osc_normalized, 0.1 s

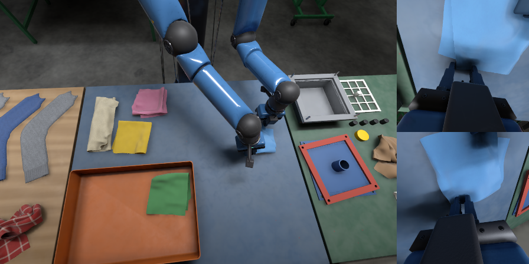R 530 261 22, 6 34 -94, -9 94 34, 13. L 397 321 13, 0 -1 -100, 7 -100 1, 38. Base. Camera 738 10 704, -39 5 -92, 0 100 6

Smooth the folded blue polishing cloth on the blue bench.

[0.000, 0.000, 0.000, 0.000, 0.000, 0.000, 0.73, -0.001, 0.007, 0.000, 0.003, 0.001, 0.004, 0.31, 0.000, 0.000, 0.000]
